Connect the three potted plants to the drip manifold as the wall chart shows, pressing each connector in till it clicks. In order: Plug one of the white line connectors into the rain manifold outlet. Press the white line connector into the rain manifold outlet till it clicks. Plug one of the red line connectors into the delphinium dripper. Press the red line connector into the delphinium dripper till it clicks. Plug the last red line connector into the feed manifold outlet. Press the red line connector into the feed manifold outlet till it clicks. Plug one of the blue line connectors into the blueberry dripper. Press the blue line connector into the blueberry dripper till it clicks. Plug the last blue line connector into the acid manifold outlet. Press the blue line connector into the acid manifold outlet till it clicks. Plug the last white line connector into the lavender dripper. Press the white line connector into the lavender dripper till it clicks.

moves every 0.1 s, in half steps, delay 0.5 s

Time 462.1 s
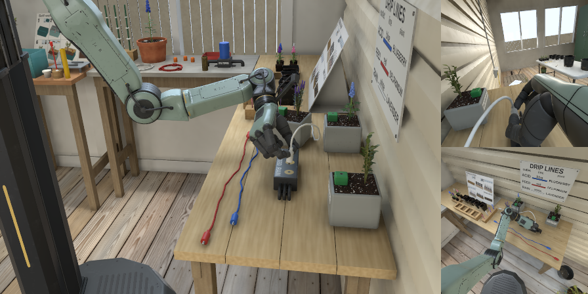C525 R536623487550570448436489424003t522540629i524569630m508554575r487552567e439599535

hold
R500508500503500498500t501507496i500494497
R498516501505500496500t501510495i501491495m500500501r500499501
R498516501505500496500i502490495r500499500
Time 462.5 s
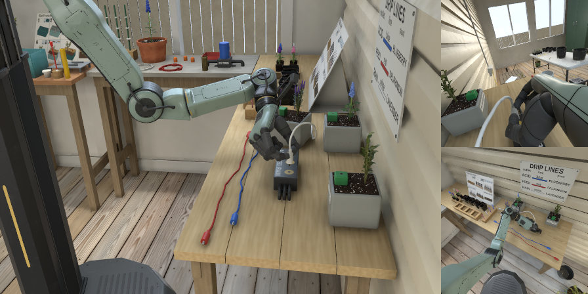C525 R536624487551567447431495428003t522540629i525570631m508554575r487552567e440598535

R498512501t502512495i502489495
R500510500502500499500
R500510500m500500499
R500510500
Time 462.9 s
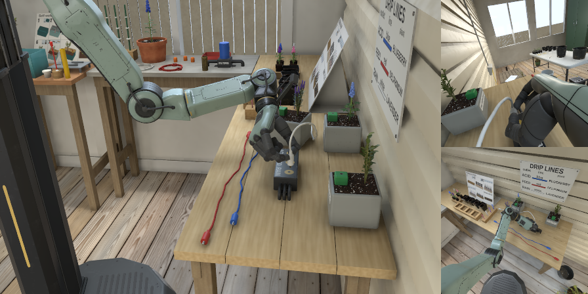C525 R536626488552568448431497428002t523541628i524570631m508554575r487552567e440598535

R500512500
Rt501514493i503487492
Rt501516492i503485491
Rt501518491i504483490
